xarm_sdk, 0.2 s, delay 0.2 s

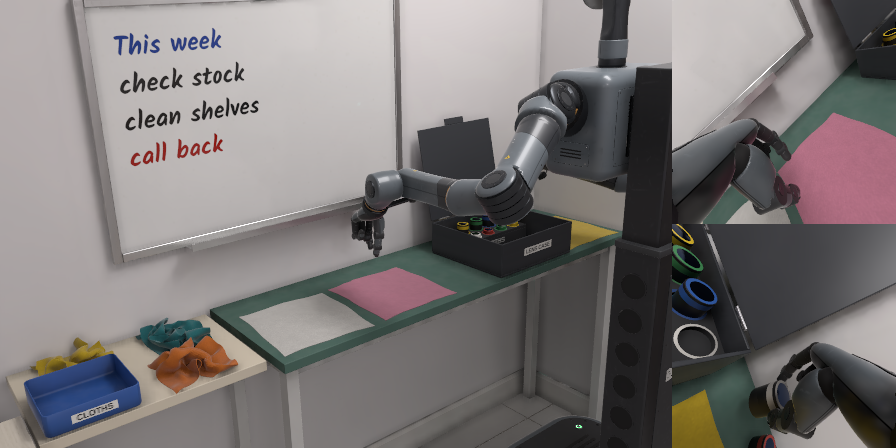R 571 -282 112, 29 -23 -93, 87 46 16, 22, tips 17 20 124, 26 72 125, 6 45 64, -13 42 57. L 417 447 142, 2 -1 -100, -98 20 -2, 20, tips 17 -21 124, 26 -71 125, 6 -44 75, -13 -40 67. Base. Camera -890 1463 740, 78 -54 -30, -58 -81 -5
right.set_servo_cartesian([571.3, -281.6, 112.4, 170.1, 19.7, 114.5])
right.set_gripper_position(193)
right.move_thumb(16.7, 20.1, 123.7)
right.move_index(25.8, 71.9, 124.8)
right.move_middle(5.6, 45.0, 63.6)
right.move_ring(-13.4, 41.7, 57.3)
left.set_servo_cartesian([416.8, 447.4, 142.1, -178.8, -0.4, -101.7])
left.set_gripper_position(176)
left.move_thumb(17.0, -21.1, 123.5)
left.move_index(25.7, -71.0, 125.1)
left.move_middle(5.6, -43.8, 74.9)
left.move_ring(-13.1, -40.2, 66.6)
base.move(0.0, 0.0, 0.0)

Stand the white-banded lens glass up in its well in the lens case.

right.set_servo_cartesian([534.8, -279.5, 171.9, 170.2, 19.6, 121.1])
right.set_gripper_position(61)
right.move_thumb(19.5, 36.3, 120.6)
right.move_index(24.8, 56.2, 120.8)
right.move_middle(5.6, 45.1, 63.5)
right.move_ring(-13.4, 42.6, 56.4)
left.set_servo_cartesian([416.7, 447.5, 142.2, -178.8, -0.4, -101.7])
left.move_thumb(17.0, -20.9, 123.5)
left.move_index(25.4, -70.3, 125.0)
left.move_middle(5.6, -44.2, 74.8)
left.move_ring(-13.4, -40.0, 65.8)
